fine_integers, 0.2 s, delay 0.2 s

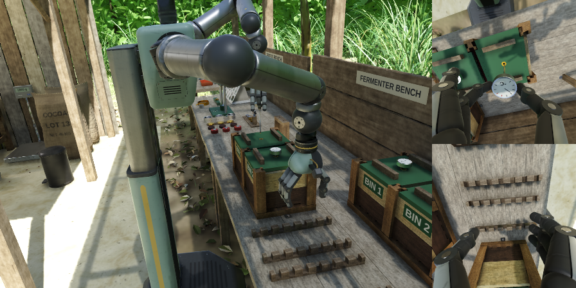R 414 -407 194, 0 -1 -100, -99 -10 0, 90, tips 0 -55 145, 23 53 146, 0 53 147, -23 53 147. L 380 78 351, 1 0 -100, 24 97 0, 38, tips 0 29 145, 23 -83 143, 0 -26 147, -23 -78 145. Base. Camera 152 -1165 690, 2 93 -38, 99 -6 -8
41354,-40684,19372,23252,-21010,40,8965,0,-5466,14516,2303,5320,14638,0,5269,14707,-2303,5297,14701,37952,7840,35144,3788,31114,21,3803,0,2932,14478,2303,-8250,14345,0,-2642,14653,-2303,-7803,14494,0,0,0

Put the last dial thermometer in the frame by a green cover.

41335,-40673,19386,23247,-21002,53,9032,0,-5505,14510,2303,5340,14718,0,5307,14703,-2303,5335,14698,37963,7860,34050,3785,31054,-114,2341,0,1521,14109,2303,-8215,14363,0,-654,14065,-2303,-7859,14517,9,-5,-1
